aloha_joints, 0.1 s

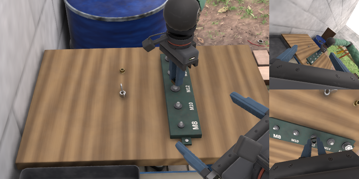R joints 113 65 -115 122 95 -81 -142, 646 -338 906, 0 0 -100, 29 -96 0, 18. L joints 49 29 -24 119 -94 64 11, 726 32 1135, 26 -94 -23, -86 -33 40, 110. Torso joints 558. Camera 931 389 1575, -16 -72 -68, -97 24 -1
[0.847, 0.505, -0.419, 2.069, -1.639, 1.123, 0.200, 1.00, 1.967, 1.127, -2.015, 2.121, 1.662, -1.407, -2.484, 0.17, 0.558]

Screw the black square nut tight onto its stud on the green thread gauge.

[0.847, 0.505, -0.419, 2.069, -1.639, 1.124, 0.200, 1.00, 1.964, 1.126, -2.015, 2.120, 1.660, -1.404, -2.482, 0.00, 0.558]
